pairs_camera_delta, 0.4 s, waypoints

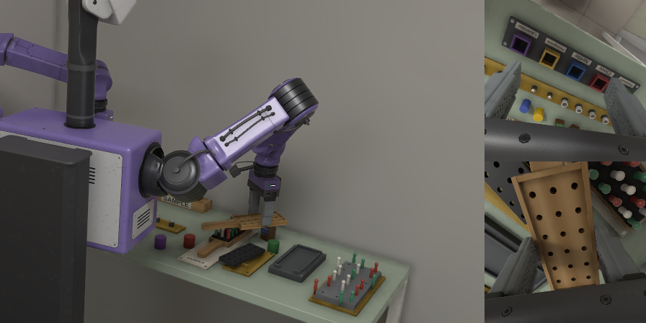R 48 150 1972, -10 94 31, -45 -33 83, 64. L -403 -21 1924, -10 95 31, -98 -15 13, 94. Base. Camera 847, 10 -95 -31

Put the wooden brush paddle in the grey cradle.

R: position x=+82 y=+30 z=-54 rotation rx=+3.0 ry=-26.5 rz=-9.1 grip=-10 | L: position x=+0 y=+0 z=+0 | base forward=+0 left=+0 turn_left=+0.0
